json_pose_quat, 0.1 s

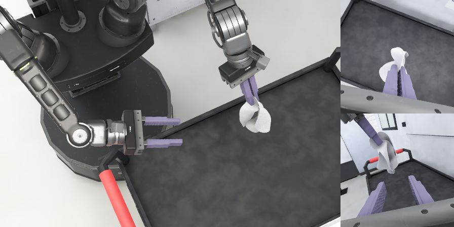R 569 117 1106, 32 91 -25, 94 -33 0, 49. L 593 330 1167, 39 9 -91, 16 -99 -3, 4. Camera 1101 -72 2539, -38 13 -92, 42 91 -5
{"right": {"position": [0.569, 0.117, 1.106], "rotation": [0.352, -0.645, -0.457, -0.501], "gripper": 0.049}, "left": {"position": [0.593, 0.330, 1.167], "rotation": [0.032, -0.976, -0.074, -0.204], "gripper": 0.004}}

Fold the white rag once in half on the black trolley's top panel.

{"right": {"position": [0.562, 0.139, 1.093], "rotation": [0.353, -0.640, -0.447, -0.516]}, "left": {"position": [0.593, 0.331, 1.167], "rotation": [0.056, -0.978, 0.042, -0.196], "gripper": 0.005}}
